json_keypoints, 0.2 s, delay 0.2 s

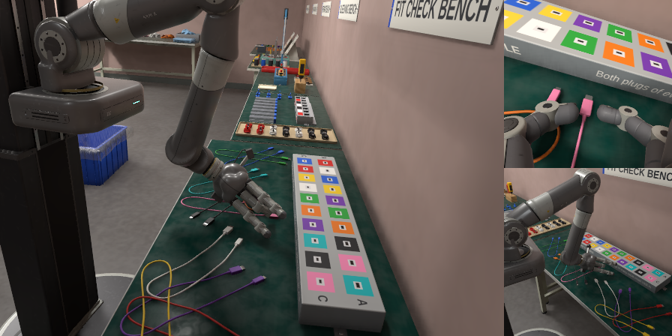R 552 94 777, 81 18 -56, 32 -93 16, 22, tips 0 -24 158, 30 122 159, 0 22 160, -30 122 159. Base. Camera 689 -799 1280, -20 90 -39, 97 24 6
{"arm": {"points": [455.2, 72.6, 844.5, 545.3, 113.8, 773.7, 558.8, 74.5, 780.4], "thumb": [0.0, -23.8, 157.9], "index": [30.3, 122.2, 159.3], "middle": [0.0, 21.6, 160.3], "ring": [-30.3, 122.2, 159.3]}, "base": [0.0, 0.0, 0.000]}

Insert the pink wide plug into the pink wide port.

{"arm": {"points": [461.4, 73.8, 829.6, 551.0, 114.6, 757.9, 564.3, 75.6, 764.5], "thumb": [0.0, -23.8, 158.4], "index": [30.3, 125.6, 156.4], "middle": [0.0, 21.3, 160.4], "ring": [-30.3, 125.6, 156.4]}}
